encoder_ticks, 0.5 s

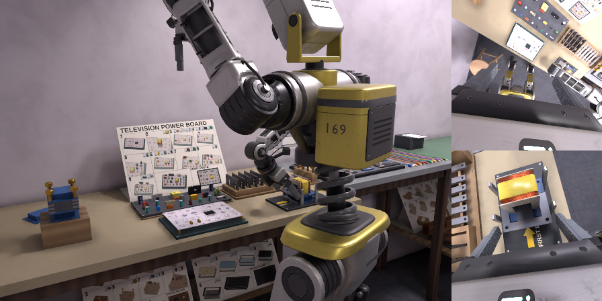R joints 82 40 -122 109 -107 96 5, 316 -293 48, -20 -59 -78, -95 32 0, 110. L joints 142 1 -120 59 -33 98 -132, 441 10 492, 0 0 -100, 0 -100 0, 110. Torso joints 461. Base. Camera -434 782 489, 68 -70 -22, -72 -70 -2
2984,2502,655,3291,830,3137,2102,110,3661,2062,678,2724,1670,3166,542,110,461,0,0,2048

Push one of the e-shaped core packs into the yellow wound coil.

2993,2787,722,3435,771,2819,1950,110,3661,2063,678,2723,1670,3166,541,110,461,0,0,2048
